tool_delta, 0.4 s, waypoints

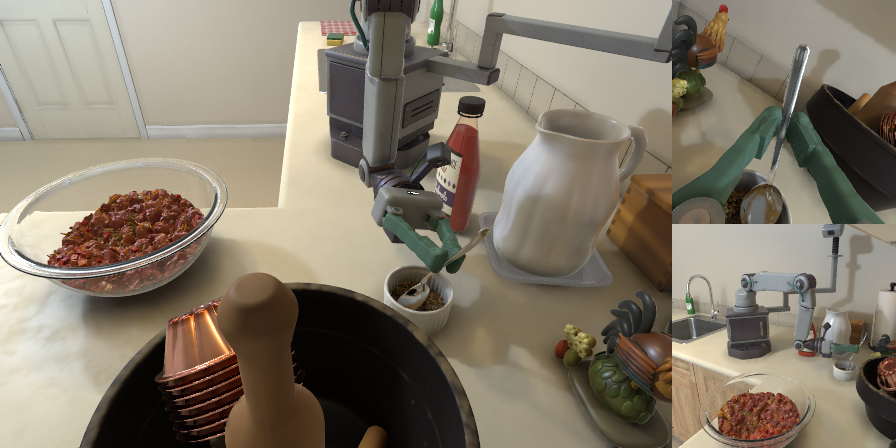R 126 312 364, 27 -1 -96, -93 -26 -26, 7. Camera 432, 0 59 81, 100 -1 0

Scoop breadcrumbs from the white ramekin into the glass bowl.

R504500482502500508493
